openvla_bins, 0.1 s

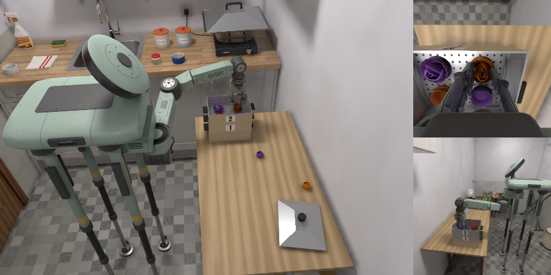R 171 -190 1755, 4 71 70, 100 -7 1, 35. Base. Camera 1311, -4 -75 -66

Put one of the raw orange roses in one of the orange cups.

128 128 128 128 128 128 102 128 128 128
